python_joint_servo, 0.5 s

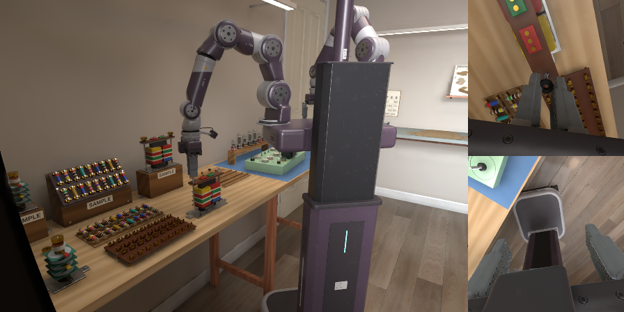R joints -17 0 26 118 0 36 17, 334 -102 303, 0 0 -100, 0 -100 0, 94. L joints 101 12 51 97 0 20 2, 0 501 170, 0 0 -100, -97 -22 0, 17. Torso joints 818. Base. Camera -1015 508 498, 95 -15 -26, -15 -99 0
right.servo_j([-0.304, 0.006, 0.453, 2.064, 0.000, 0.620, 0.304])
right.gripper.move(0.094)
left.servo_j([1.759, 0.214, 0.893, 1.686, -0.004, 0.347, 0.040])
left.gripper.move(0.017)
torso.move(0.818)
base.move(0.000, 0.000, 0.000)

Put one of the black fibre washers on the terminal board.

left.servo_j([1.760, 0.247, 0.907, 1.667, -0.004, 0.322, 0.038])
left.gripper.move(0.009)
